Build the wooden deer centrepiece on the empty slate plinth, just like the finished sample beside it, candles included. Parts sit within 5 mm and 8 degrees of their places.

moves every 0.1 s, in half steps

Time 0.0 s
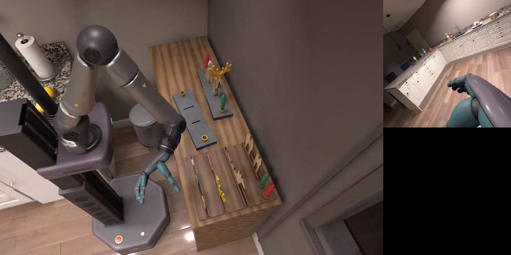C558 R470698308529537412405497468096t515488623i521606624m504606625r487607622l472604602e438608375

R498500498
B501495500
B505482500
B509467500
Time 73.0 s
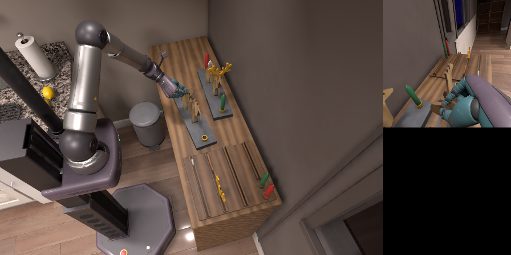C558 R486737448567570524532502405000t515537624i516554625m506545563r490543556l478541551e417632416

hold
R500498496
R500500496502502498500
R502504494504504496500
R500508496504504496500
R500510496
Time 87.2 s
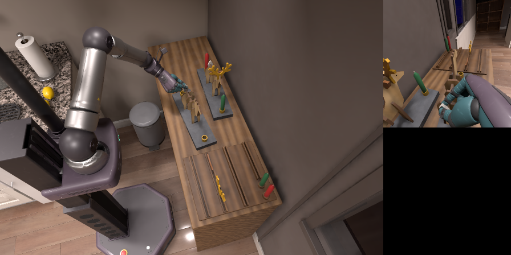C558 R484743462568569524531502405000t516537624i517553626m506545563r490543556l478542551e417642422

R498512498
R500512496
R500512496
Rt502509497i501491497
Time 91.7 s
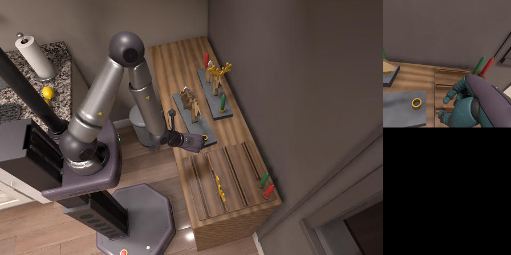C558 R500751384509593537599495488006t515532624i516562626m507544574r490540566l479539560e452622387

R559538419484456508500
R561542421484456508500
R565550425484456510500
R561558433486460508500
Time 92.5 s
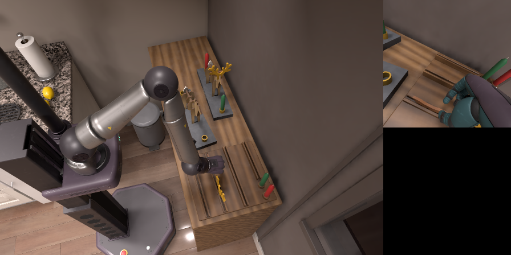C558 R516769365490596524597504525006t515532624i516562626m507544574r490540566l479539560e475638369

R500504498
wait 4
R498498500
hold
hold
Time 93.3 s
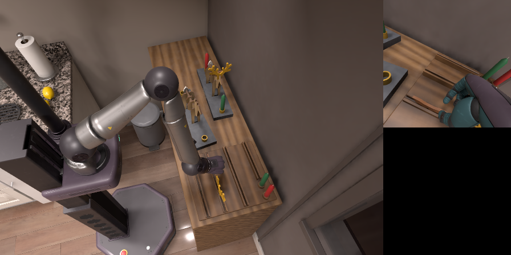C558 R516769365490597524597504525006t515532624i516562626m507544574r490540566l479539560e475638369

R500500500
hold
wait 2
R496520502500498498500
R496540504
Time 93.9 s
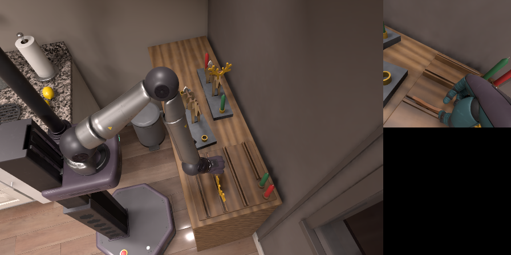C558 R516770365490597524597504525006t515532624i516562626m507544574r490540566l479539560e476639370

R494550506
R494544506
R496528504
hold
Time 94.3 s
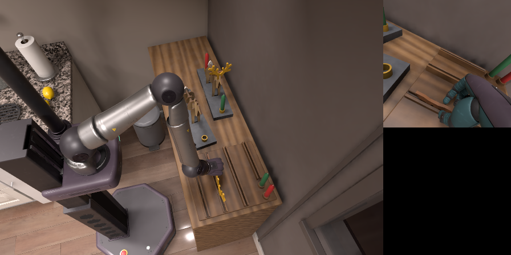C558 R516778367490597524597503526006t515532624i516562626m507544574r490540566l479539560e479646371

R498504498
hold
hold
R498498498
Rt500505500i500495500
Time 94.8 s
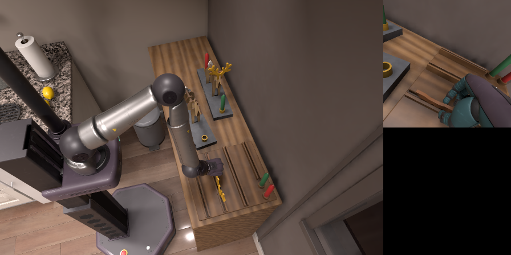C558 R516778367490597524597503526006t515532624i516562626m507544574r490540566l479539560e479647371

hold
Rt500505500i500495500
Rt500504500i501494500
Rt500504500
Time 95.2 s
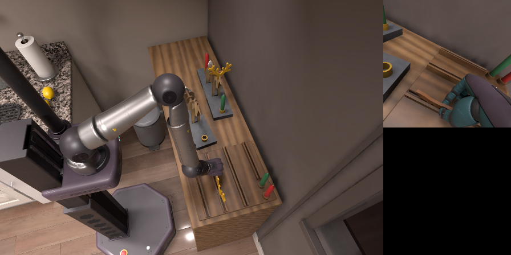C558 R516778367490597524597503526000t515537625i516556626m507544574r490540566l479539560e479647371

Rt500501499i500497499
Rt501505498i501494497m500500499r500500499l500500499
Rt501509497i502491496m500500497r500500497l500500497
R498486498
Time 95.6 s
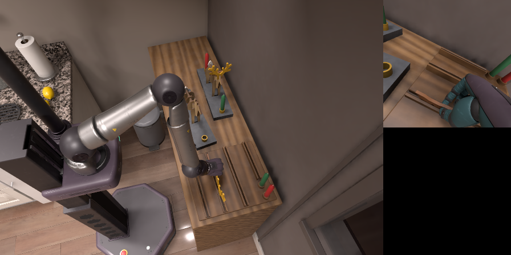C558 R516778367490597524597503526000t515538624i517555625m507544572r490540564l479539558e479647371

R498462498m500500497r500500497l501500497
R496434506502506500500m500500497r500500497e468440505
R490412516500518498500m500500497l501501498
R485406530500530498500m500500497r500500497l500500498
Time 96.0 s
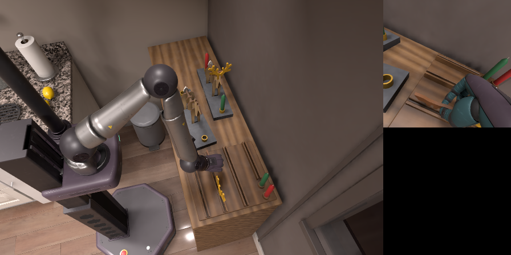C558 R515767368493597525598502520000t515538624i517555625m507544568r491540561l479540555e474638372

R481408538500540498500
R479416544500544500500m500500497r500500497l500500498
R479420546500546500500
R477424550500546498500m500500497r499501498l500501498
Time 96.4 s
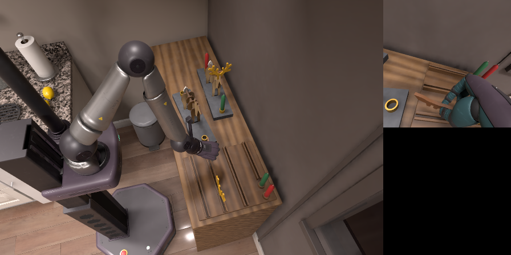C558 R513752376500597526600502494000t515538624i517555625m507544565r491540558l479540553e459623379

R475426552500546498500
R473428554500546498500
R473430556500546498500m500501499r500502499l500501499
R471434559500548498500
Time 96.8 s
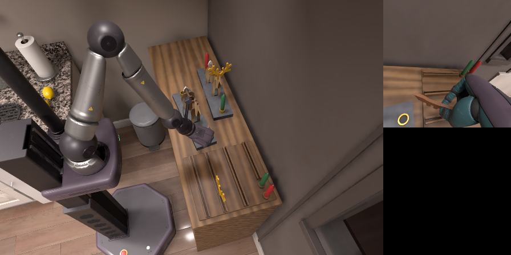C558 R509742384507597525595501470000t515538624i517555625m507544563r490541557l478541552e439615390

R471434563500548498500
R473434564500548498500
R473436566500546498500
R473438568500546498500e357554569
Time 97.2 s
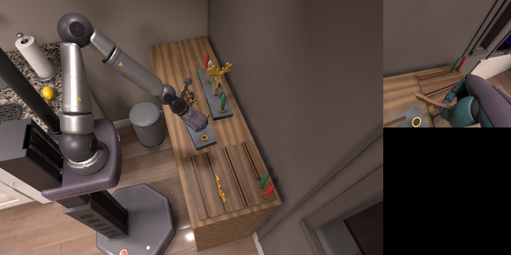C558 R504730396515597521581500441000t515538624i517555625m507545563r490542556l478542551e412618406

R471440571500546496500e375560556
R471442573500546496500e393562546
R469444573500546496500
R467450575500546498500t502508497
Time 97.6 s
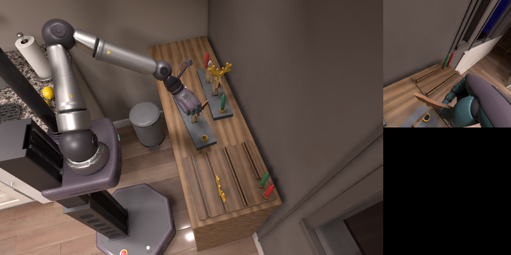C558 R500720409523596516562499421000t515538624i517555625m507545563r490542556l478542551e392629414

R467458577500548498500
R467472579500544500500
R467492577500540500500
R473514562500532500500
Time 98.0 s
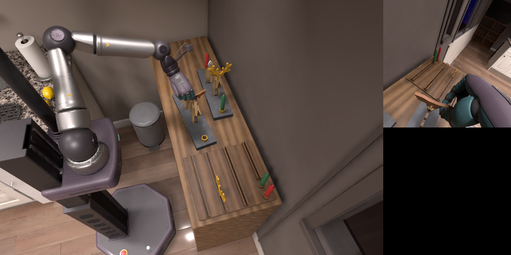C558 R495715421527596511542499409000t516538624i517555625m507545563r490542556l478542551e386638419

R483540540500520500500
R490544518
R496530504
R498512498
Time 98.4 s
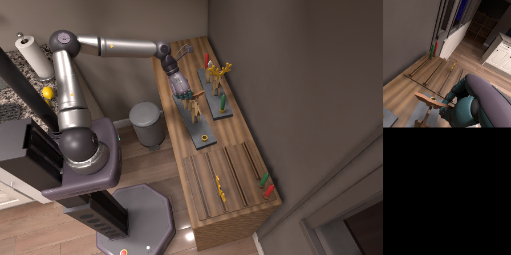C558 R493722427527596508533498406000t516538624i517555625m507545563r490542556l478542551e387645423

R498502496500500500500
hold
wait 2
R500498498
R500500498502502502500
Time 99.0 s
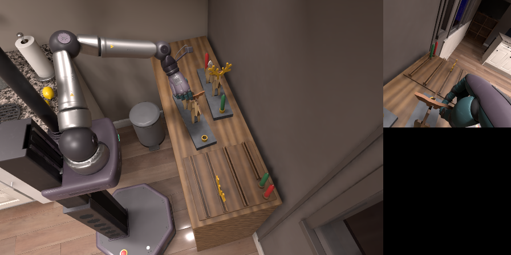C558 R493722427527596508533498406000t516538624i517555625m507545563r490542556l478542551e387645423

R500504498506504502500
R500508496506504502500
R500510496
R500510496
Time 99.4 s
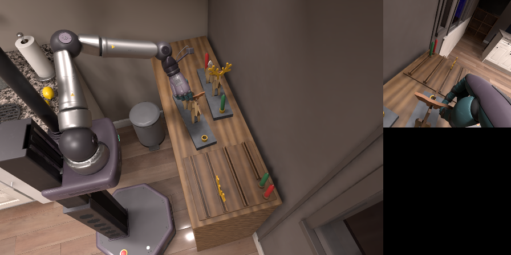C558 R493723427527596510531501405000t516538624i517555625m507545563r490542556l478542551e388645423

R500510498502500500500
R498510498
R498510498
R498510496
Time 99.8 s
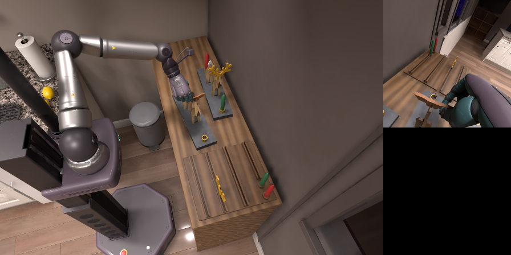C558 R493725427527596511532502405000t516538624i517555625m507545563r490542556l478542551e388645424

R498510496
R500510496
R500512498
R498512498
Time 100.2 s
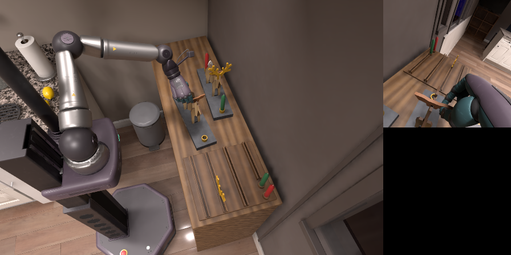C558 R493727427527596511531502405000t516538624i517555625m507545563r490542556l478542551e388646424

R498512498
R498512498
R498512496
R500512498t503508498
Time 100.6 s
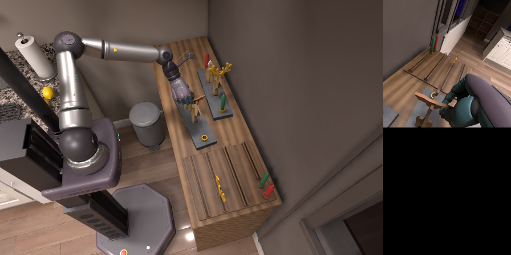C558 R493729427527596511531502405000t516538624i517555625m507545563r490542556l478542551e389648425

R500512496
R500510498
hold
hold
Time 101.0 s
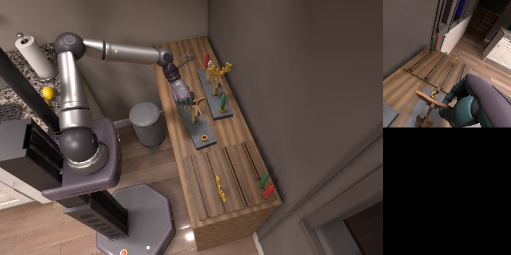C558 R493732427527596511532502405000t517538624i517555625m507545563r490542556l478542551e389649425

hold
R498498496
hold
Rt501504499i500496499
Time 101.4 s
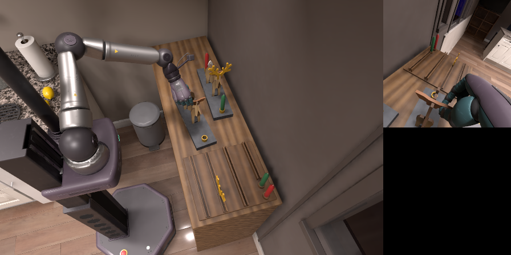C558 R493732427527596511531502405000t517538624i517555625m507545563r490542556l478542551e389649425

Rt499500500i500499500
Rt500498500i500502500
Rt500496500i500504500
Rt500493500i499508500m500500502r500499502l500499501
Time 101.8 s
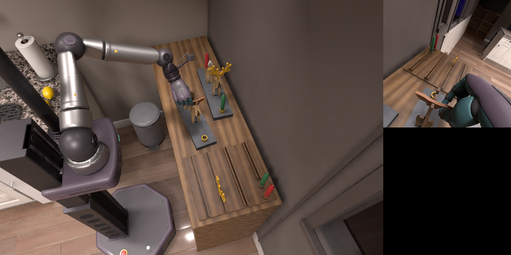C558 R493732427527596511532502405000t516536624i517557626m507545563r490542556l478542551e389649425

Ri499507500m500497504r500497503l501497503
Rt499496500m500500505r500499506l501498505
Ri499501500m500498505r500499504l500499503
Rm499500507r500500503l500500502
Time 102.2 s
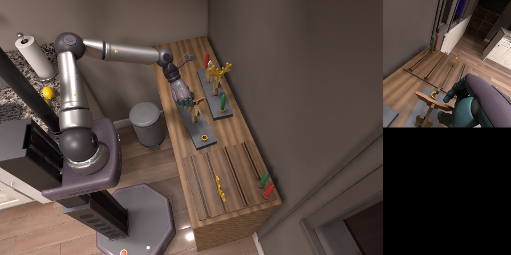C558 R493732427527596511531502405009t515530624i516564626m507544568r490540562l479539555e389649425

Rr500500502l500500502
R496484496r500500502
R492460494m500501502r500500502
R490438486r500500502l501500502
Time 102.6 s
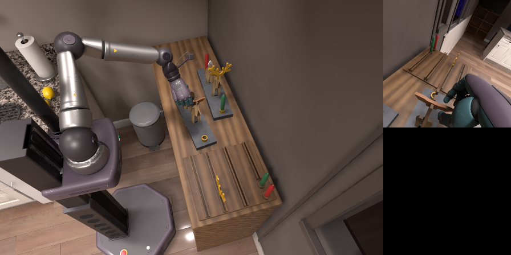C558 R493729427527596511531502405009t515530624i515564626m506543573r490540564l478539557e388647424

R490430474500498500500r500500502
R499440450504490498500l500500502
R515462416508478496500l500500501
R526484392512468494500
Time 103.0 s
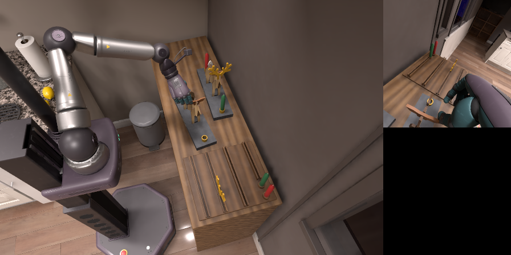C558 R493719420527595514537503407009t515530624i515564626m506544574r490540566l479539559e386638419

R532504381514460492500
R534514381514458492500
R536522383516456490500
R534522391514460490500
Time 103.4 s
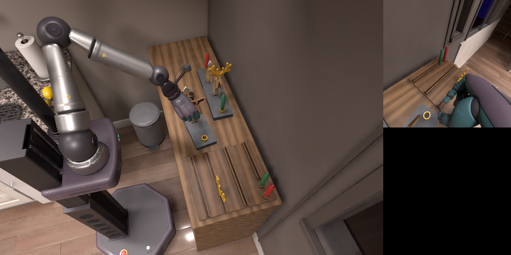C558 R499721400525592529558509419009t515530624i515564626m506544574r490540566l479539560e394622409

R528522407512464492500
R525518422510470492500
R523516430510474494500
R521514432510474494500e614454384
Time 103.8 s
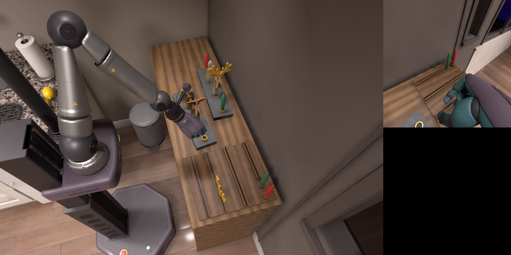C558 R503725386522589539573511433009t515530624i515564626m506544574r490540566l479539560e416608391

R521514434510474494500e604468388
R521514436510474494500e594484398
R525516432512474494500e592498406
R527520422512470492500e595512416
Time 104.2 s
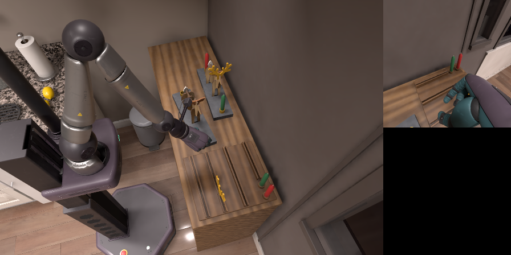C558 R508728375519586547583511446009t515530624i515564626m506544574r490540566l479539560e433604373

R528526411514466494500e601526418
R532532401516462494500e608538412
R534536395516458494500
R534538389516456492500
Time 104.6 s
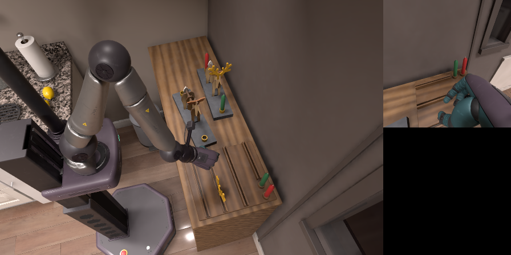C558 R514732360511581557593511466009t515530624i515564626m506544574r490540566l479539560e451610358

R534538389516456492500e602572388
R534540389516456492500e594582390
R536542391516456492500
R536546393516456490500
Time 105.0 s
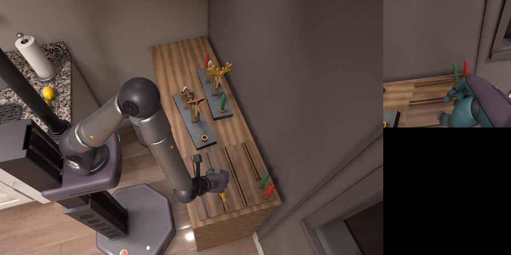C558 R520739342499575566599508493009t515530624i515564626m506544574r490540566l479539560e468623340

R536550395516458490500
R536558399516458492500
R532564409514462492500
R523566438510472494500
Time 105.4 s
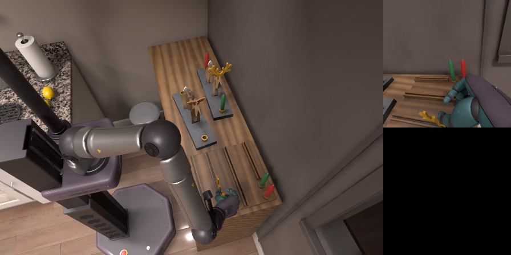C558 R526749325485569571598503519009t515530624i515564626m506544574r490540566l479539560e479643323

R513560468506484496500
R504538490
R500518498
hold
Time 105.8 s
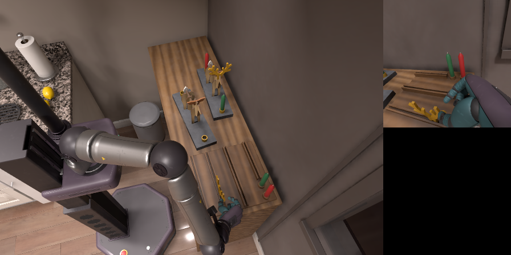C558 R528756320481567571597501526009t515530624i515564626m506544574r490540566l479539560e482654318

hold
hold
R496512510
R494526520
R493538528
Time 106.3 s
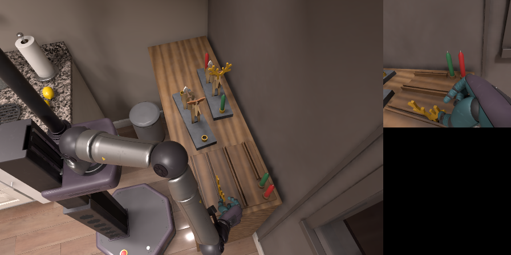C558 R528759321481568571597500525009t515530624i515564626m506544574r490540566l479539560e482655318

R491540530
R492534528
R492528522
hold
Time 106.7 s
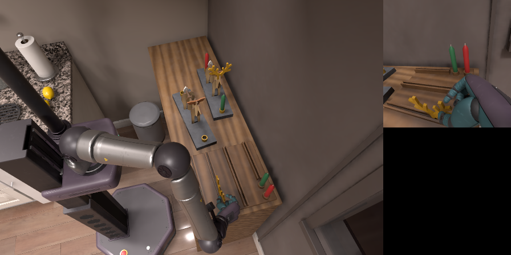C558 R527765326481567571597500525009t515530624i515564626m506544574r490540566l479539560e483659319

R496506506
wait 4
R498498502
hold
hold
Rt500505500i501494500
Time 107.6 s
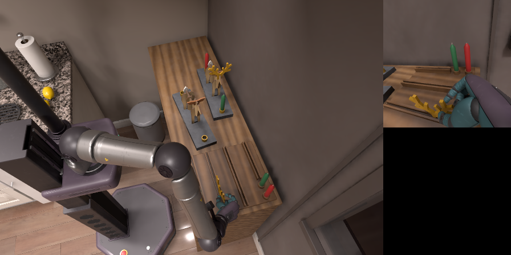C558 R526766327481568571597500525009t515530624i515564626m506544574r490540566l479539560e484659319

hold
Rt500505500i501494500
Rt500504500i501494500
Rt500504500i500494500
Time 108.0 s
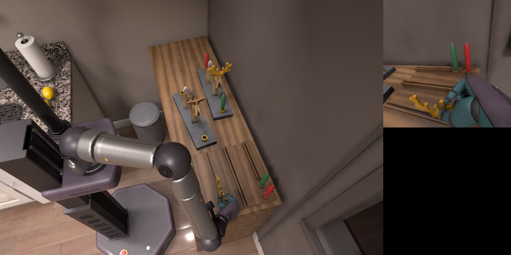C558 R526766327481568571597500525000t515536624i516557626m506544574r490540566l479539560e484659319

Rt500504500i500494499
Rt500502499
Rt500507497i501493497m500500498r500500499l500500499
Rt501510496i502491496m500500497r500500497l501500497
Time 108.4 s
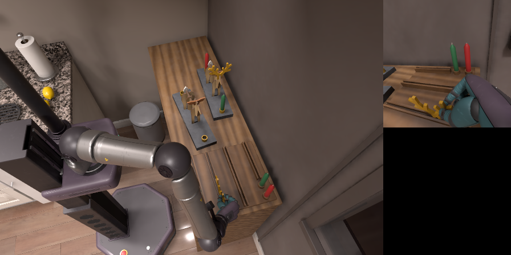C558 R526766327481568571597500525000t515536624i516554626m506544574r490540566l479539559e484659319

Rm500500497
R496486500m500500497r500500497l501501497
R496462502i501490497m500500497r500500497l501500497
R492432514500506500500t500508498m500500497r500500497l500500498
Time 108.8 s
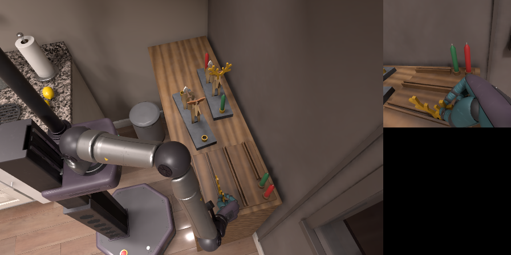C558 R526764327481568571597500525000t515538624i517554626m506544570r490540562l479540555e483657320

R483410538502516500500m500500497r500500497l500500498
R473404560502528500500
R465408579502538500500m500500497r500501497l500501498
R460418587502544500500
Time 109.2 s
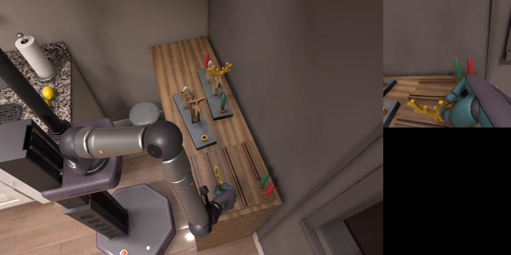C558 R523749335492567574599500511000t515537624i516553626m506544566r491540559l479540553e478639327

R458426593502546500500t502509497m500500497l500501498
R456430595502546500500r499501499
R456434597502548500500
R456436597502548500500m500501499r499501499l500501499
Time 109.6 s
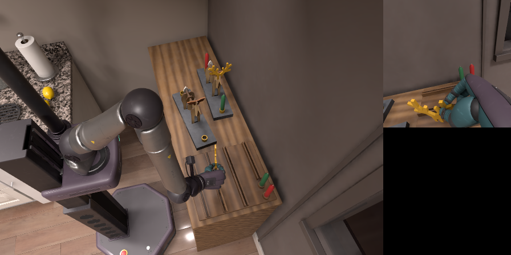C558 R518736352513566574599499483000t515537624i516554626m506544564r490541557l478541551e467621337

R454438599502548502500
R454438599502548502500
R454440599502548500500r500502499e400436598
R458444595502546500500e394446596
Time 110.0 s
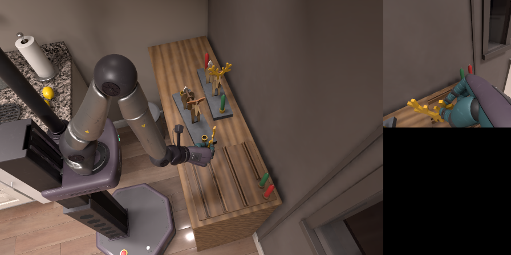C558 R511725369533565568590500456000t515537624i516554626m506545563r490542556l478542551e452609352

R460448589502544500500e393456584
R463452583502542500500
R463454579502540500500
R465456579502538500500
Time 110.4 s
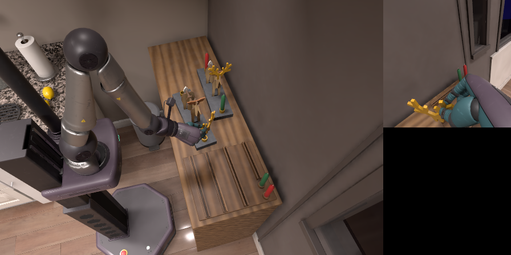C558 R506717384550565558576500435000t515537624i516554626m506545563r490543555l478542550e434602365

R465458581502538500500
R465458583504540500500
R464460587504542502500
R460460593502544502500
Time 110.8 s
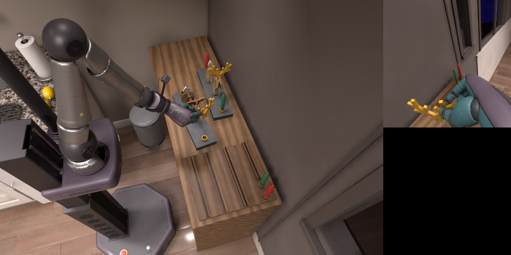C558 R501709398562564546559501419000t515537624i516554626m506545563r490543555l478542550e422600371

R456462599502546502500
R454474603502542502500
R456492599502536502500
R467518571502524502500
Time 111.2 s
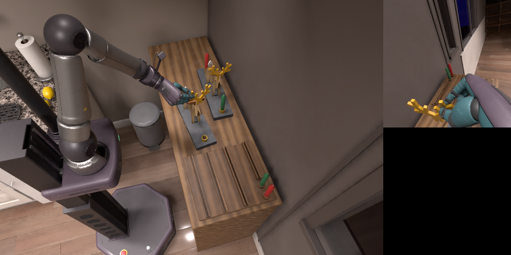C558 R494704416571564530538502407000t515537624i516554626m506545563r490543555l478542550e420603379

R481536540
R492534512
hold
R498506498500500500500
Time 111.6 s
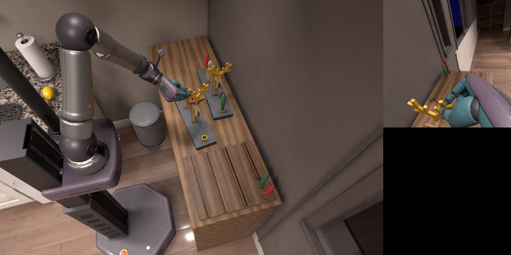C558 R492709421572564527533503405000t515537624i516554626m506545563r490543555l478542550e423607387

hold
hold
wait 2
R500498496
R500498494
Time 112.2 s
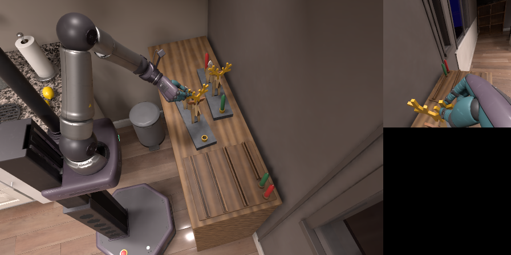C558 R491710421572564526533502405000t515537624i516554626m506545563r490543555l478542550e423607387

hold
R498498494
hold
R498498496
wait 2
R500498496500502498500
